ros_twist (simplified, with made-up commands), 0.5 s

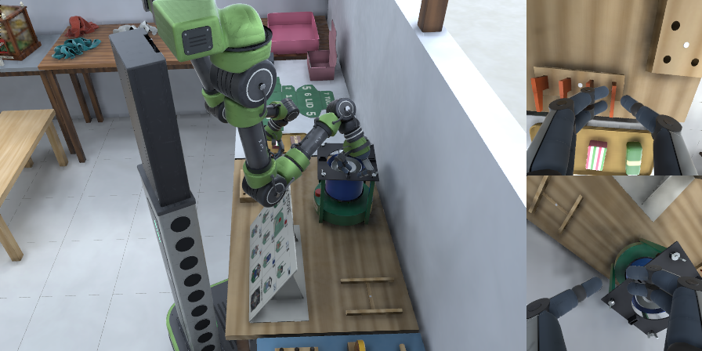R 469 -178 312, 0 0 -100, -37 93 0, 30, tips 0 -24 129, 12 23 131, -12 23 131. L 408 321 65, -5 -9 -99, -91 41 0, 17, tips 0 18 145, 12 -16 146, -12 -16 146. Base. Camera -277 -1128 1327, 31 70 -65, 90 -43 -4

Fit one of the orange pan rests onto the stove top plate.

right_twist: {linear: {x: 0.000, y: 0.000, z: 0.000}, angular: {x: 0.00, y: 0.00, z: 0.00}}
right_gripper: {position: 0.030}
right_thumb: {thumb_x: 0.000, thumb_y: 0.000, thumb_z: 0.000}
right_index: {index_x: 0.000, index_y: 0.000, index_z: 0.000}
right_middle: {middle_x: 0.000, middle_y: 0.000, middle_z: 0.000}
left_twist: {linear: {x: -0.001, y: -0.003, z: -0.031}, angular: {x: 0.00, y: 0.00, z: 0.00}}
left_gripper: {position: 0.002}
left_thumb: {thumb_x: 0.000, thumb_y: -0.012, thumb_z: 0.000}
left_index: {index_x: 0.000, index_y: 0.015, index_z: 0.000}
left_middle: {middle_x: 0.000, middle_y: 0.012, middle_z: 0.000}
cmd_vel: {linear: {x: 0.000, y: 0.000}, angular: {z: 0.000}}
